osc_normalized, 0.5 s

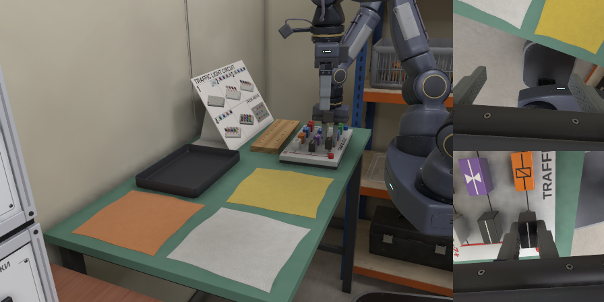R 336 -196 71, 0 0 -100, -98 21 0, 21. L 369 211 322, 0 0 -100, 0 -100 0, 110. Base. Camera 390 1112 550, 21 -91 -37, -98 -20 -4

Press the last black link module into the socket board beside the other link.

[0.000, -0.001, -0.059, 0.000, 0.000, 0.000, 1.00, 0.000, 0.000, 0.000, 0.000, 0.000, 0.000, -1.00, 0.000, 0.000, 0.000]
